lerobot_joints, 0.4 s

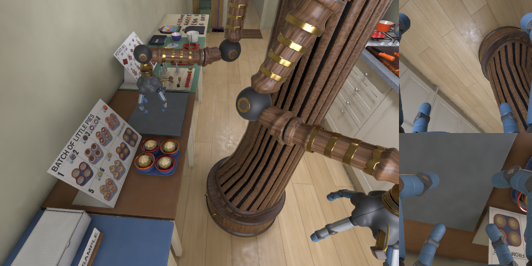R joints 5 -1 2 101 1 -100 -43, 524 -295 161, 0 1 -100, 81 58 0, 110, tips 0 -65 179, 65 0 178, 0 65 178, -64 -1 179. L joints -23 26 128 120 -20 -103 53, 110 589 223, 0 0 -100, 97 -25 0, 195, tips 0 110 179, 110 0 179, 0 -110 179, -110 0 179. Torso joints 707. Base. Camera 580 623 841, -23 -66 -72, -94 34 -1
{"right_j1.pos": 5.2, "right_j2.pos": -1.4, "right_j3.pos": 2.0, "right_j4.pos": 101.0, "right_j5.pos": 0.5, "right_j6.pos": -99.6, "right_j7.pos": -42.7, "right_grip.pos": 56, "right_thumb_x.pos": 0.0, "right_thumb_y.pos": -64.7, "right_thumb_z.pos": 178.8, "right_index_x.pos": 64.7, "right_index_y.pos": -0.4, "right_index_z.pos": 178.3, "right_middle_x.pos": 0.3, "right_middle_y.pos": 64.7, "right_middle_z.pos": 178.2, "right_ring_x.pos": -64.3, "right_ring_y.pos": -0.5, "right_ring_z.pos": 178.6, "left_j1.pos": -23.0, "left_j2.pos": 25.8, "left_j3.pos": 127.9, "left_j4.pos": 120.4, "left_j5.pos": -20.4, "left_j6.pos": -103.1, "left_j7.pos": 52.9, "left_grip.pos": 100, "left_thumb_x.pos": 0.0, "left_thumb_y.pos": 109.7, "left_thumb_z.pos": 178.9, "left_index_x.pos": 109.8, "left_index_y.pos": 0.0, "left_index_z.pos": 178.8, "left_middle_x.pos": 0.0, "left_middle_y.pos": -109.8, "left_middle_z.pos": 178.8, "left_ring_x.pos": -109.8, "left_ring_y.pos": 0.0, "left_ring_z.pos": 178.8, "t1.pos": 707.1, "forward.pos": 0.0, "left.pos": 0.0, "turn_left.pos": 0.0}

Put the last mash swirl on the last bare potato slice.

{"right_j1.pos": 6.1, "right_j2.pos": -1.7, "right_j3.pos": 2.9, "right_j4.pos": 101.5, "right_j5.pos": 0.2, "right_j6.pos": -100.0, "right_j7.pos": -44.5, "right_grip.pos": 56, "right_thumb_x.pos": 0.0, "right_thumb_y.pos": -64.6, "right_thumb_z.pos": 178.8, "right_index_x.pos": 65.8, "right_index_y.pos": -0.4, "right_index_z.pos": 178.4, "right_middle_x.pos": 0.3, "right_middle_y.pos": 65.1, "right_middle_z.pos": 178.2, "right_ring_x.pos": -64.7, "right_ring_y.pos": -0.5, "right_ring_z.pos": 178.7, "left_j1.pos": -23.0, "left_j2.pos": 25.8, "left_j3.pos": 127.9, "left_j4.pos": 120.4, "left_j5.pos": -20.4, "left_j6.pos": -103.1, "left_j7.pos": 52.9, "left_grip.pos": 100, "left_thumb_x.pos": 0.0, "left_thumb_y.pos": 109.7, "left_thumb_z.pos": 178.9, "left_index_x.pos": 109.8, "left_index_y.pos": 0.0, "left_index_z.pos": 178.8, "left_middle_x.pos": 0.0, "left_middle_y.pos": -109.8, "left_middle_z.pos": 178.8, "left_ring_x.pos": -109.8, "left_ring_y.pos": 0.0, "left_ring_z.pos": 178.8, "t1.pos": 707.1, "forward.pos": 0.0, "left.pos": 0.0, "turn_left.pos": 0.0}
